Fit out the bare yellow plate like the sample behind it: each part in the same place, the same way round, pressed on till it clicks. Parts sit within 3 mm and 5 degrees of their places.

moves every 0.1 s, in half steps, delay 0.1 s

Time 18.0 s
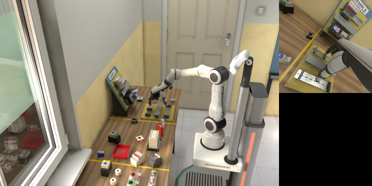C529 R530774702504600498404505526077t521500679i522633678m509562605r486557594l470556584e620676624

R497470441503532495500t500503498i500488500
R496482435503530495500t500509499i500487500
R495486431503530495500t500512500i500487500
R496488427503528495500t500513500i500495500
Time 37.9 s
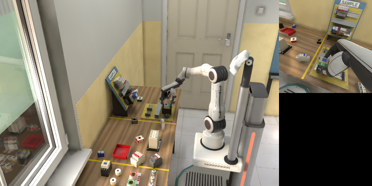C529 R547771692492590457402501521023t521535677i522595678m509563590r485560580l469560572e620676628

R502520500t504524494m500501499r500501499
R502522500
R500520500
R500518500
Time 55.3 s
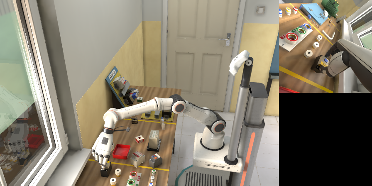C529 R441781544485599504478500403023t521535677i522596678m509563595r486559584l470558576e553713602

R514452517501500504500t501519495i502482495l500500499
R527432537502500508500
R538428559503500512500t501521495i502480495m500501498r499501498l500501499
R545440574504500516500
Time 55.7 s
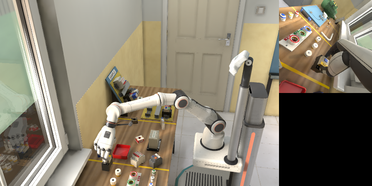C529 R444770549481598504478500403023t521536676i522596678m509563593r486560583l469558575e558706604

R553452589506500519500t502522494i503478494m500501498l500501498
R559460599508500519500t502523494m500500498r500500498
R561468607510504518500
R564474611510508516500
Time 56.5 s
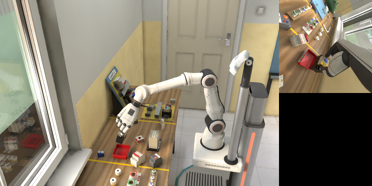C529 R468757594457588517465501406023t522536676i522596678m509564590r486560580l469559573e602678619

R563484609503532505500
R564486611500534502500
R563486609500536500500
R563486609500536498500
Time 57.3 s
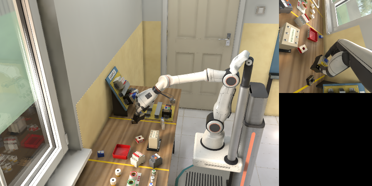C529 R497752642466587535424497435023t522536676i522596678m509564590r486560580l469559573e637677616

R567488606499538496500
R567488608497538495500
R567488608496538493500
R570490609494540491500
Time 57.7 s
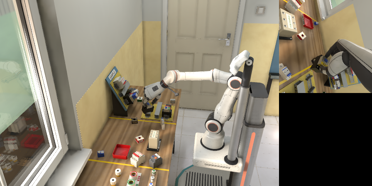C529 R512750665478589539409496459023t522536676i522596678m509564590r486560580l469559573e644679609

R571492607490540492500
R573494607488540492500
R577498606486540493500
R579504603482540494500
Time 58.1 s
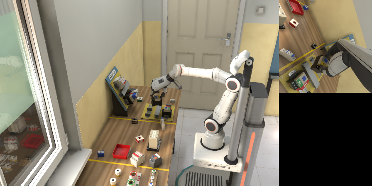C529 R529750688493594535401497486023t522536676i522596678m509564590r486560580l469559573e641679604

R579518597481538496500
R579536587479536497500
R567554561483530498500
R549568534489520498500
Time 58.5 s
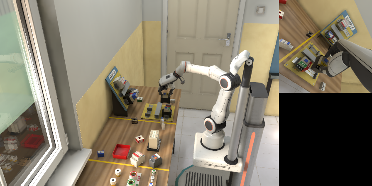C529 R546756706501598520401498514023t522536676i522596678m509564590r486560580l469559573e632678606

R527562512493510497500t501523494i503477493m500501499r500501499l501500499
R511540504
R502518502
R500504500
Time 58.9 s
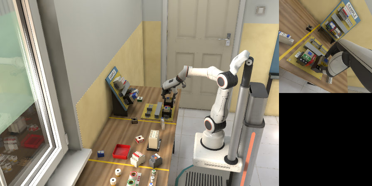C529 R552768709503599515402500520023t521536676i522596678m509564589r486561579l469559572e629677609

hold
hold
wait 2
R500498498
R498498498
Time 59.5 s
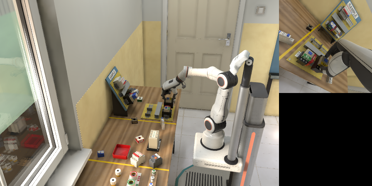C529 R552768709503599515402500520023t521536676i522596678m509564589r486561579l469559572e629677609

hold
R500498500
hold
hold
R499498496
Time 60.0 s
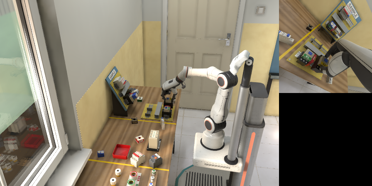C529 R551769709503599515402500520023t521536676i522596678m509564589r486561579l469559572e629677609

R496502491
R493508485
R492514483502498500500
R495518487
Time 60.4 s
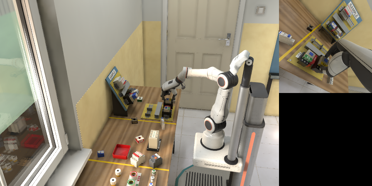C529 R551770707503599515402500520023t521536676i522596678m509564589r486561579l469559572e629677608

R496522493
R499522496
R500520498
R500514498
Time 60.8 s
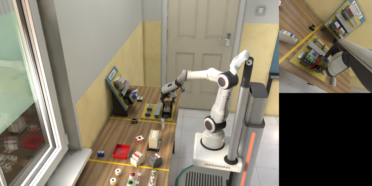C529 R550775705503599516402500519023t521536676i522596678m509564589r486561579l469559572e630677609

R500512498
R500514500
R500516500
R500520500
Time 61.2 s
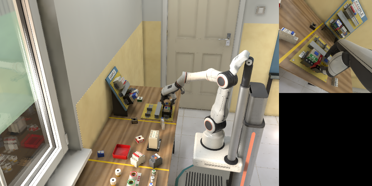C529 R550778705503599516402500519023t521536676i522596678m509564589r486561579l469559572e629677610

R500526500
R500530500
hold
R502522500
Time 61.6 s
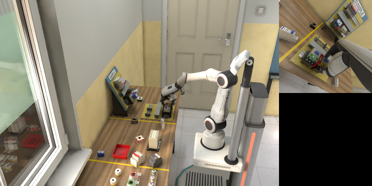C529 R550779705503599516402500520024t520535676i522595677m509564589r486561579l469559572e629676611

R502508500
R502500498
R500492498
R500488498
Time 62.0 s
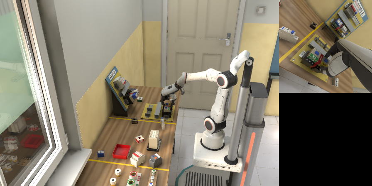C529 R550779705504599516402500520023t520535676i521595677m509564589r486561579l469559572e629677610

hold
hold
R500492500t502517496i502484496
R500494500t501505499i501495499
R500496498t500499500i500501500
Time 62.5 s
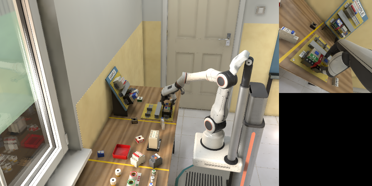C529 R550779705503599516402500520024t521535676i521595678m509564589r486561579l469559572e629677610

Rt500499500i500501500
Rt500499500i500502500
R500498500t500498500i500502500
R500488500t500494500i500506500m500499503r500499502l500499502
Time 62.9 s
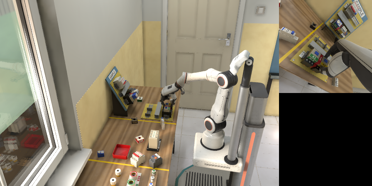C529 R550779705503599516402500519027t521533677i521598678m509564589r486561579l469559572e629677610

R502474498t501488500i500512500m500498509r500498506l500498505
R500456492498492500500i500512500m500497511r500498505l501497508
R497446478494482501500t501494500m500498510r500498509l501499506
R488458445488468503500m500500507r500500506l501500502
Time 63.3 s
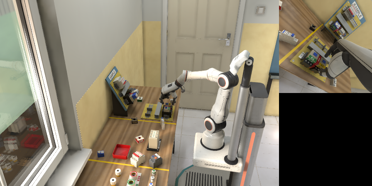C529 R549773704502599516401500517042t521522677i521609678m509562597r486559584l469557577e630677608

R479478408482456502500m500501505r500501505l501500502
R475490387482454502500r500500503l500500502
R473492381482458504500
R473496379484466504500r500499502l500500502
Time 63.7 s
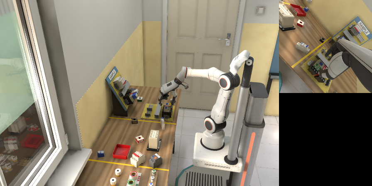C529 R545767686497600507401498489045t522521677i521612678m509562605r486559591l469556581e632678606

R472498377484470502500r500499502l501500502
R472498377486472501500
R470498377486474501500l501499501
R470500377487478499500l500499501
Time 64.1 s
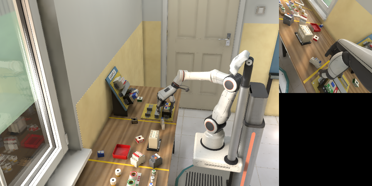C529 R539766659496600497406495466045t522521677i521612678m509562605r486557594l470557583e638679603

R470500376487480499500
R472500375487482499500
R472502377489484498500
R470500377491486496500
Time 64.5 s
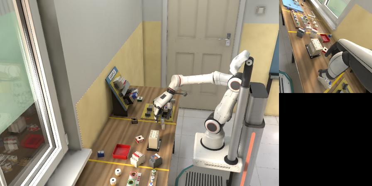C529 R533766632499600490412494452045t522521677i521612678m509562605r486557594l469556584e645680607

R470500376493488495500
R470502376493490497500
R472504375494492499500
R472502373496496499500
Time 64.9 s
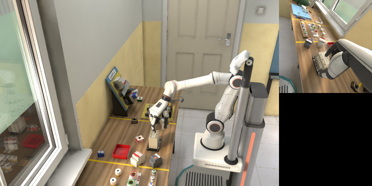C529 R527766605505599487417497444045t522521677i521612678m509562605r486557594l469556584e646679615

R472504375498498498500
R472506375498500498500
R473510381
R477516397496500501500
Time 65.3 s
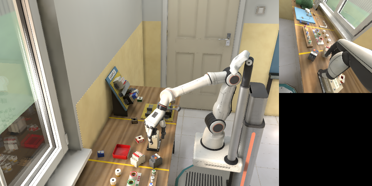C529 R520767578509599488419500442045t522521677i521612678m509562605r486557594l469556584e638677622

R483520416496500501500
R491522451
R498518482
R502512498
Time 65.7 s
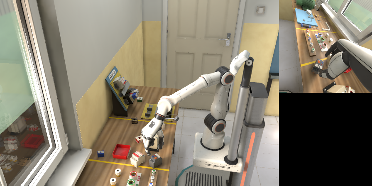C529 R516771560510599488419501442045t522521677i521612678m509562605r486557594l469556584e628676622

R500506500
hold
R500500502500500500500
hold
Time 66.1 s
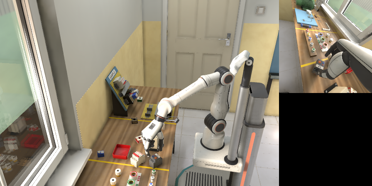C529 R516773560509599487419500442045t522521677i521612678m509562605r486557594l469556584e627676622

hold
R502510502t500504500i500498500
R504522501t500506500i500495500
R504532499
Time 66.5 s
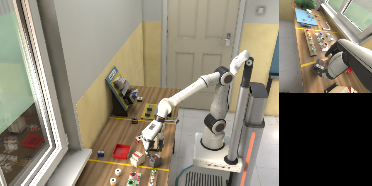C529 R516775560509599487419500442043t522523677i521611678m509562605r486557594l469556584e627676621

R505534497t500505500i500495500
R503528497t500504500i500496500
R504518499t500504500i500496500
R502510502t500504500i500496500
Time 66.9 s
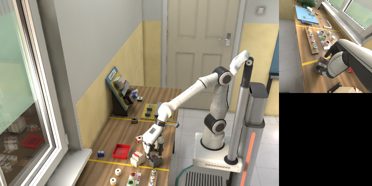C529 R517782559509599487419500442034t522529677i522605678m509562605r486557594l469556584e624676621

Rt500504500i500496500
Rt500504500i500496500
R500498500t500499500i500496500
Ri500496500
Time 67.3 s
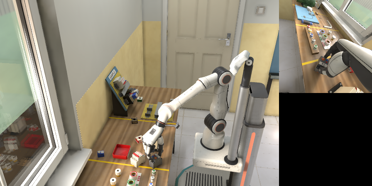C529 R517783559509599487418500442027t522533677i522600678m509562605r486557594l469556584e624676621

Ri500496500
Ri499496500
R502498502i499496500
Rt500504499i500498499l501500500
R502496502t500512498i501491498m500500498r500500497l501500498
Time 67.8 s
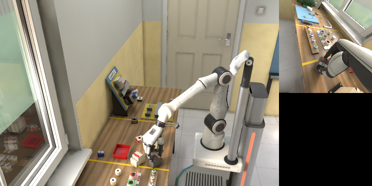C529 R517783559509599487419500442028t522530677i521596678m509562605r486557594l469556584e624676621

R500496502t501520496i502483495m500500495r500500496l501501496
Rt502525495i503478494r500500496
R500496502t502522495m500500495r500500496l501501496
Rt502523495i503477494m500500496r500500496l501501497
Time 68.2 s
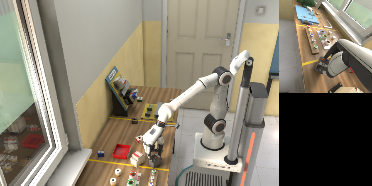C529 R517782559509599487419500442023t521534676i522595677m509562601r486557590l470556581e624676621

Rm500500496r500500496l501501497
Rm500500496r500501496l500501497
Rt502523494m500500496r499501496l500501497
Rm500500496r499501496l500501497
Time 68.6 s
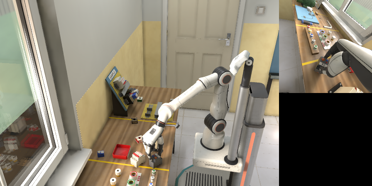C529 R517782559509599487419500442023t521534677i521594678m509562596r487557586l470558577e624676621

Rm500500496r499501496l500501497
hold
Rm500501497r500502498
hold
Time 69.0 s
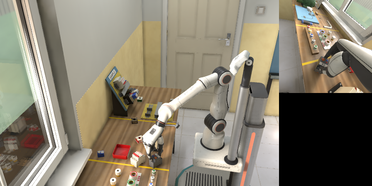C529 R517782559509599487419500442023t521534676i521594678m509562591r486558581l469559573e624676621

hold
R502490502m500501500r499502499
R501476506
R502446520498500500500
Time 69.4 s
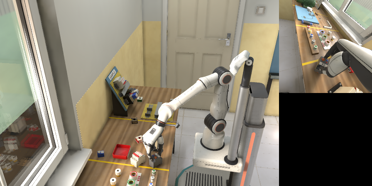C529 R517781559509599487419500442024t521534676i521594678m509564589r486560580l469559573e625676621

R504418538496500501500
R510404561492500500500
R518408582489500496500
R526424599485500497500
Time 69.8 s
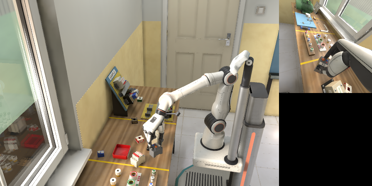C529 R519764569508598482418496442024t521534676i521594678m509564589r485561580l469559573e634677623

R532446608484500500500
R536464613482500500500
R535478611484500502500
R534488613486504501500
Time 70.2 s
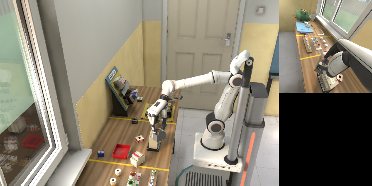C529 R525753591506595469418487444024t521534676i521594678m509564589r485561580l469559573e645679618

R532492616488508501500
R533496618490510500500
R534498626492516500500
R533498630495520497500
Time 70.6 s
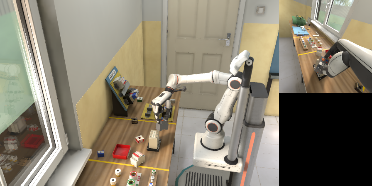C529 R532751615499591459415478452024t521534676i521594678m509564589r485561580l469559573e644679608

R533500628499520494500
R530500626501522494500
R529500629503524495500
R528498627503524495500
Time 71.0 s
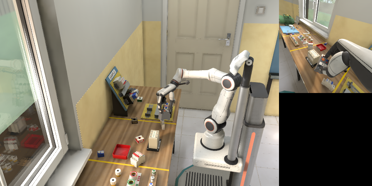C529 R538750643493590458408478469024t521534676i521594678m509564589r485561580l469559573e635678606

R527498627503524493500
R525498630504524491500
R525498628508524490500
R525498628510526490500
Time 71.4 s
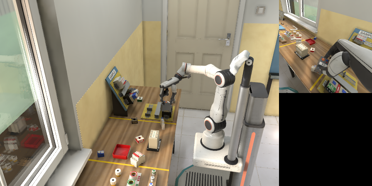C529 R544749671489591461403482486024t521534676i521594678m509564589r485561580l469559573e626676614

R522498626512526489500
R520502625513526487500
R520506625515526486500
R520520618517526486500
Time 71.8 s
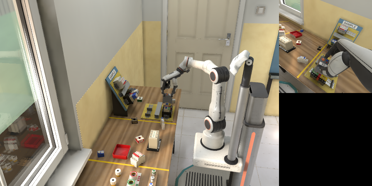C529 R548750699490595469401491504024t521534676i521594678m509564589r485561580l469559573e621676625

R519538602519524485500
R517558576520518487500
R514578542516512490500
R509576514511508495500
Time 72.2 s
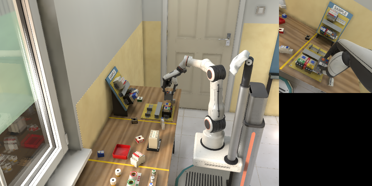C529 R553760720496598481402499518024t521534676i521594678m509564589r485561580l469559573e619677634

R504550501
R502524498
R502510498
hold
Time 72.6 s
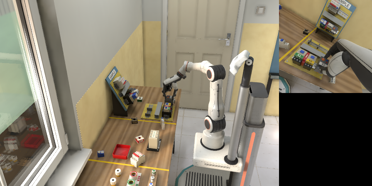C529 R553770720496599484402500521024t521534676i521594678m509564589r485561580l469559573e619677634

hold
R500498500
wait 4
R500500498
R499500496
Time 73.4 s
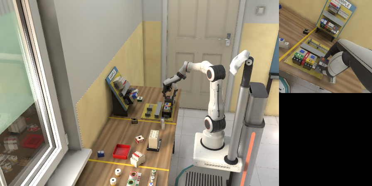C529 R553770721496599485402500521024t521534676i521594678m509564589r485561580l469559573e619677634

hold
hold
hold
R498498492
R495500487
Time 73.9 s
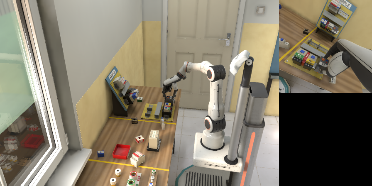C529 R553770720496599485402500521024t521534676i521594678m509564589r485561580l469559573e619677634

R495504485
R495506485
R495508489
R499510494
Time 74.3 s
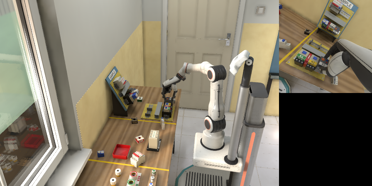C529 R552772717496599485402500521024t521534676i521594678m509564589r485561580l469559573e619677632

R499514496
R500518498
R500522498
R502524498
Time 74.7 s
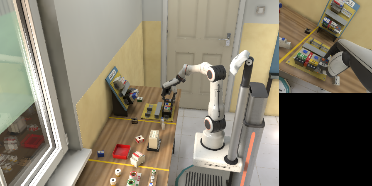C529 R552776717496599485402500521024t521534676i521594678m509564589r485561580l469559573e619677633

R502520498
R500518498
R500518498
R500522498500498500500
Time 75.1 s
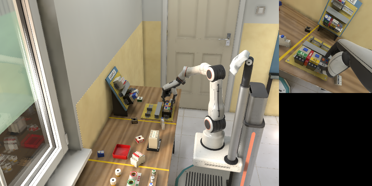C529 R552780717496599485402500521024t521534676i521594678m509564589r485561580l469559573e618677634

R499528496
R499534496
R501530496
hold
